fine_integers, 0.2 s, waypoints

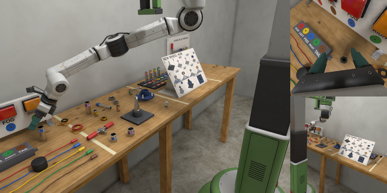R 764 647 112, 40 48 -78, 77 -64 0, 76. Base. Camera -151 941 567, 59 -71 -40, -78 -62 -5
76426,64673,11204,-24645,-11621,-8652,7601,0,0,0

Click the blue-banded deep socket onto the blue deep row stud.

77092,63973,9553,-24646,-11626,-8653,4201,25,8,2
